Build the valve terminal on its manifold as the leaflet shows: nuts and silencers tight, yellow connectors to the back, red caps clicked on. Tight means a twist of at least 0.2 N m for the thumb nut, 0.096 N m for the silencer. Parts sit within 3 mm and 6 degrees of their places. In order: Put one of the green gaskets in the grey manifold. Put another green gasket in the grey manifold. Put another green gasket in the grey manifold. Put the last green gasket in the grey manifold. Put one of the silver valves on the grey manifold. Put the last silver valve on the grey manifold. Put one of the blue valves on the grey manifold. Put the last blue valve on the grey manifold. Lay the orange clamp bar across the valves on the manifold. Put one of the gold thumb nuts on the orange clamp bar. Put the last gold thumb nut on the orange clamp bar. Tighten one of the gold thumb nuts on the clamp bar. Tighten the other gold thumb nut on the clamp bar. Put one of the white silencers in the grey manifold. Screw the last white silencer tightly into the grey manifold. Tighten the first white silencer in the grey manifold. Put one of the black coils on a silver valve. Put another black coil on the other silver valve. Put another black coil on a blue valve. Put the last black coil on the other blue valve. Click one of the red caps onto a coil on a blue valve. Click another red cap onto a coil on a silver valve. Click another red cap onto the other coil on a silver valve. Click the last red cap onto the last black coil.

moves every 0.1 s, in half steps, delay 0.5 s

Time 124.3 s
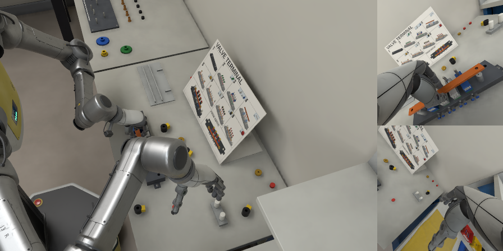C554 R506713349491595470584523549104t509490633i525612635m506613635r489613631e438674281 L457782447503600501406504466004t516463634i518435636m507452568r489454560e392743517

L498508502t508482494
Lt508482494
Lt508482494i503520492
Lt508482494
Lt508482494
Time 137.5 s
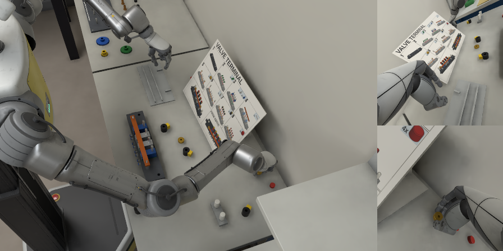C554 R573799418500600500584500555019t516532634i526568635m507568635r489545564e481729356 L476770532500600500407500537015t515471634i517427636m507453580r489457571e378684574

Rt500513497 B467500500
R489490496t500513497 B456499500
Rt500513496 B454499500
Rt500513496 B461499500
R504504501500500500500t500513496 B476500499
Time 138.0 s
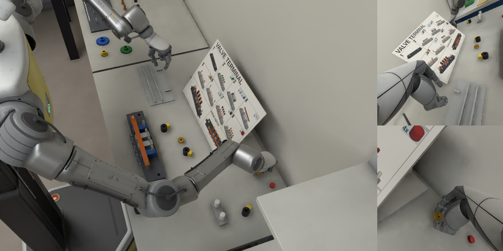C554 R573800418499600500583501555019t516533634i526568635m507568635r489546560e480729356 L475770532500600500407500537015t515471634i517427636m507453580r489457571e377684574

Rt500513496
Rt500513496
Rt500513496
Rt500513496
Rt500513497
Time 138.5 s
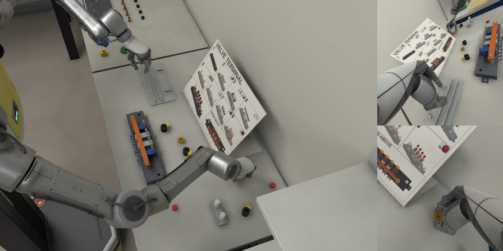C554 R551798410501600500584499555019t516532634i526568635m507568635r489546560e460729349 L453769524501600500407501537015t515471634i517427636m507453580r489457571e357684567

Rt500513497
Rt500513496
Rt500513496
Rt500513496
Rt500513496
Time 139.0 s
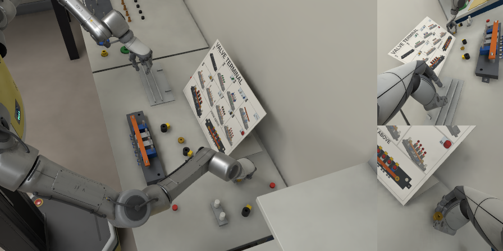C554 R552799411500600500584500555019t516532634i526568635m507568635r489546560e460730348 L455770524500600500407500537015t515471634i517427636m507453580r489457571e357684567

R495494497t500513496
R493482497t500513496
R488466500500496500500t500513496
R466448503500486500500t500513496
R442436505500474502500t500513497
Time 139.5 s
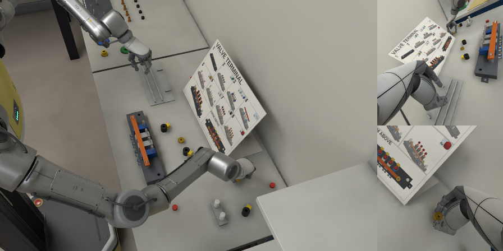C554 R552799411500600500584500555019t516533634i526568635m507568635r489546560e460730349 L455770524500600500407500537015t515471634i517427636m507453580r489457571e357684567

R418436507500464502500t500513497
R404446509500458502500t500513496
R397456512501456504500t500513496
R397464512501454504500t500513496
R395468512501454504500t500513496i498492498
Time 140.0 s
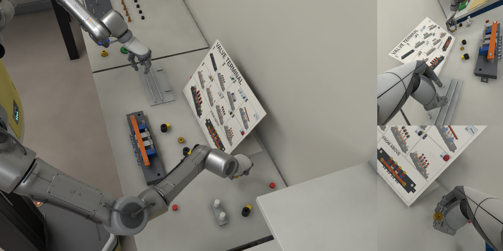C554 R546790412500600499578500562019t516532634i526568635m507568635r489546560e459728339 L455770524500600500407500537015t515471634i517427636m507453580r489457571e357684567

R393474513501452506500t500513496
R391476513501452506500t500513496
R391480513501452504500t500513496
R389484513501452504500t500513496e503476477
R387488514499450504500t499513496
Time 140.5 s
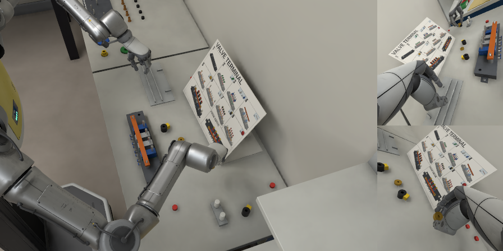C554 R520779414501600499549500587019t516533634i526568635m507568635r489546560e455724322 L455770524500600500407500537015t515471634i517427636m507453580r489457571e357684567

R389492513499450504500t499513496
R391496513499452504500t499513496
R397504512501456504500t499513496
R407512513501460504500t499513496
R433520509498470502500t499513496
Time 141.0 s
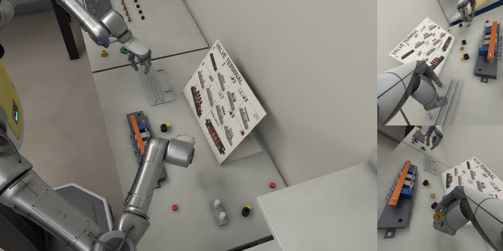C554 R492774418500600498508502600019t516532634i525567636m507568635r489546560e454719314 L455770524500600500407500537015t515471634i517427636m507453580r489457571e357684567

R458522505498482502500t499513496
R482518501500492502500t499513496
R494512499t499513496
R498506498t499513496
R498504498t499513496
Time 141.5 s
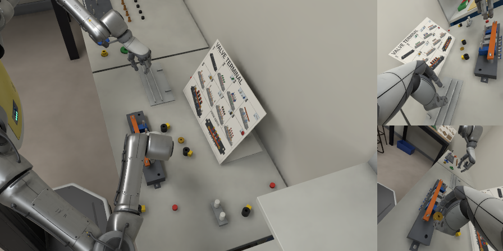C554 R469776420499600498474502596019t516532634i525567636m507568635r489546560e454718314 L455770524500600500407500537015t515471634i517427636m507453580r489457571e357684567

Rt499513496
Rt499513496
Rt499513496
Rt499513496
Rt498513496
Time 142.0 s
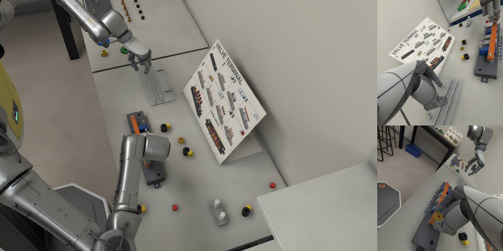C554 R466780421498600497468502595019t516532634i525567636m507568635r489546560e454720315 L455770524500600500407500537015t515471634i517427636m507453580r489457571e357684567

R500500498504500499500t498513496
R500502498506500497500t498513496
R500504498t498513496
R498504498t498513496
R498506498t498513496
R498508498t498513496
R498508498t498513496
R500506498t498513496
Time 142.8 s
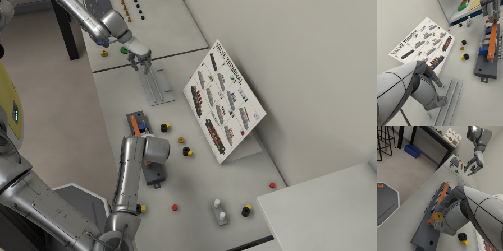C554 R466780421499600499469500595019t516532633i525567636m507567635r489546560e453721315 L455770524500600500407500537015t515471634i517427636m507453580r489457571e357684567

R500504498t498513496m500495498
Rt498514497
Rt498514497
Rt498514497
R498500498500504500500t498517495i499491497m500494498
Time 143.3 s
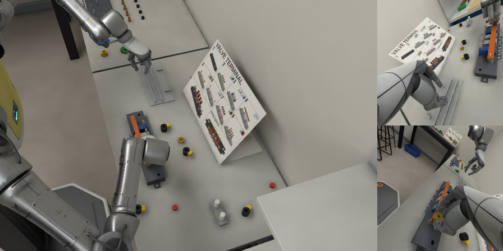C554 R466783421499600500468500595019t516532634i525567635m507567635r489546560e452722315 L455770524500600500407500537015t515471634i517427636m507453580r489457571e357684567

R498500498500524500500t499521493i498489496m500492497
R498500498500548500500t499521493
R496500499500574498500t499522493i498488496m500491497
R496502499500594498500t499522493e399602502
R494502501502604498500t499522493
R494502501502606498500t499522493
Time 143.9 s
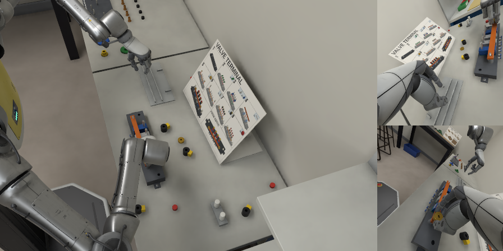C554 R466783421499600500475500597018t516532634i526567635m507567635r489546560e451723314 L455770524500600500407500537015t515471634i517427636m507453580r489457571e357684567

R494500501500608498500t499521493i498490496m499492497
R496500501498608498500t498520494i498490497
R496500501498608498500t498519494
R496500501498604498500t498519494
R496500501498586498500t498519494
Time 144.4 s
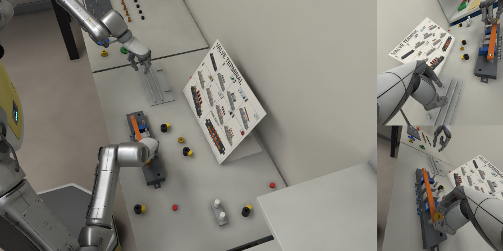C554 R466783421499600501552500586018t516532634i526566635m508567635r489546560e427747316 L455770524500600500407500537015t515471634i517427636m507453580r489457571e357684567

R496500501498564498500t498519494i499490497
R496500501498536498500t498518494m500493497
Rt498518495e500502516
R496500501t498517495i498491497
Rt498517495
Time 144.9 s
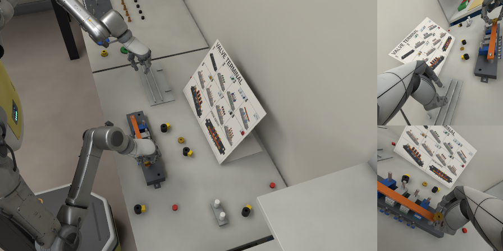C554 R466783421499600501599500513018t516532634i525567635m507567635r489546560e405765343 L455770524500600500407500537015t515471634i517427636m507453580r489457571e357684567

Rt498513496i498493498m500494498
Rt499504499i500497499m500498499
R496498501t500499500i501500500m500501500
hold
Rt500499500i500501500
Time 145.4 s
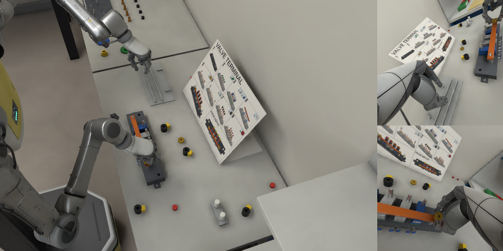C554 R466783421500600500600500497018t516533634i526567635m507568635r489546560e403766349 L455770524500600500407500537015t515471634i517427636m507453580r489457571e357684567

Rt500499500m500500499
R498498498t500497500i499503500m500502500
R498490498t499494500i499507500m500506500r500499503
R500482500500498500500i499507500m500508500r500499506
R509470509500490500500m500505500r500499506
R521464521500478500500m500501500r500499506
R541468542500458500500r500499505
R560476561502440500500r500499504e590468496
